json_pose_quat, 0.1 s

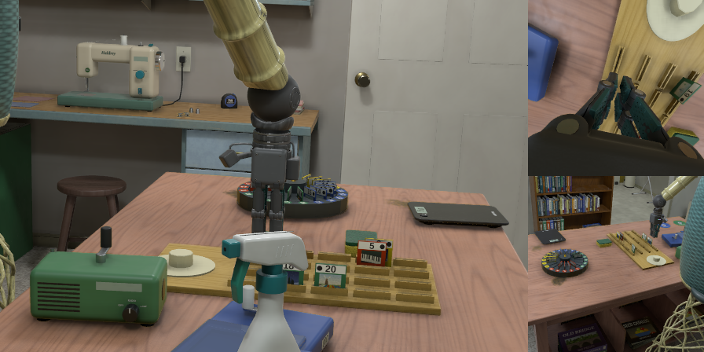R 544 -519 876, 0 0 -100, 50 87 0, 8. Base. Camera -17 -1784 1271, 39 90 -21, 92 -39 4
{"arm": {"position": [0.544, -0.519, 0.876], "rotation": [0.001, -0.258, -0.966, -0.002], "gripper": 0.008}, "base": [0.000, 0.000, 0.000]}

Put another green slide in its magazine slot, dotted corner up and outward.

{"arm": {"position": [0.541, -0.522, 0.874], "rotation": [0.000, -0.262, -0.965, 0.000], "gripper": 0.009}}
